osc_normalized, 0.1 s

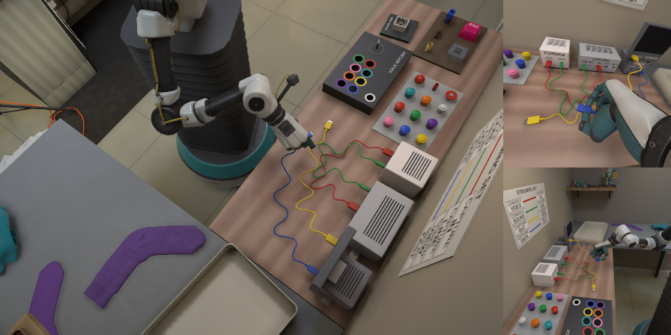R 467 -357 98, 31 29 -91, 69 -72 0, 4, tips 18 33 106, 19 59 109, 7 45 63, -10 43 56, -22 42 51. Base. Camera 496 -872 1012, -17 39 -91, 97 22 -9

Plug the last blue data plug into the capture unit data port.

[0.000, 0.000, 0.000, 0.000, 0.000, 0.000, 1.00, 0.000, 0.000, 0.000, 0.000, 0.000, 0.000, 0.000, 0.000, 0.000, 0.000, 0.000, 0.000, 0.000, 0.000, 0.000, 0.000, 0.000, 0.000]
